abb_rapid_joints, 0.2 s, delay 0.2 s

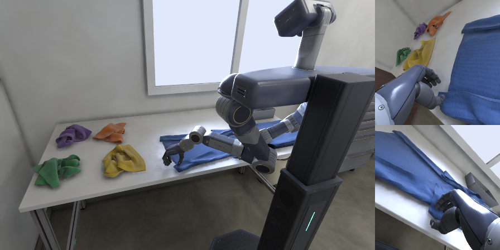R joints 25 42 -124 116 -9 -101 103, 306 -16 826, 12 0 -99, 99 -1 12, 30, tips 15 24 124, 21 69 126, 4 70 125, -12 70 121, -27 72 109. L joints 88 -33 -47 122 -23 -58 -1, 338 345 832, 3 3 -100, -66 -75 -4, 32, tips 15 -23 124, 21 -70 126, 4 -71 125, -12 -71 122, -28 -73 109. Torso joints 602. Base. Camera -480 598 1491, 83 -32 -46, -34 -94 4
T_ROB_R: MoveAbsJ [25.5,42.3,-124.5,115.8,-8.9,-100.8,103.3], vmax, fine, tool0;
T_ROB_R: g_MoveTo 30.0;
T_ROB_R: Set_thumb [14.7,24.4,124.2];
T_ROB_R: Set_index [21.0,69.2,125.6];
T_ROB_R: Set_middle [4.0,69.7,124.8];
T_ROB_R: Set_ring [-12.2,70.2,121.4];
T_ROB_R: Set_little [-27.5,71.7,109.2];
T_ROB_L: MoveAbsJ [88.0,-33.0,-46.8,122.1,-22.8,-58.3,-1.0], vmax, fine, tool0;
T_ROB_L: g_MoveTo 32.1;
T_ROB_L: Set_thumb [15.0,-23.2,124.3];
T_ROB_L: Set_index [20.7,-69.9,125.6];
T_ROB_L: Set_middle [4.0,-70.6,125.2];
T_ROB_L: Set_ring [-12.3,-70.8,121.6];
T_ROB_L: Set_little [-27.8,-72.7,109.4];
Set_torso [601.9];
Set_base [0.0,0.0,0.0];

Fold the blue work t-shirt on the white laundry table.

T_ROB_R: MoveAbsJ [25.7,42.0,-125.3,114.9,-9.4,-100.0,103.9], vmax, fine, tool0;
T_ROB_R: g_MoveTo 29.9;
T_ROB_R: Set_thumb [14.8,24.7,124.3];
T_ROB_R: Set_index [21.1,69.1,124.9];
T_ROB_R: Set_middle [4.0,70.1,124.9];
T_ROB_R: Set_ring [-12.2,70.3,121.5];
T_ROB_R: Set_little [-27.4,71.6,109.2];
T_ROB_L: MoveAbsJ [86.0,-34.6,-43.0,121.4,-21.3,-55.3,-2.2], vmax, fine, tool0;
T_ROB_L: g_MoveTo 32.4;
T_ROB_L: Set_thumb [15.4,-22.8,124.6];
T_ROB_L: Set_index [20.7,-70.2,125.8];
T_ROB_L: Set_ring [-12.3,-71.4,121.7];
T_ROB_L: Set_little [-27.8,-73.2,109.1];
Set_base [0.1,-0.1,0.0];
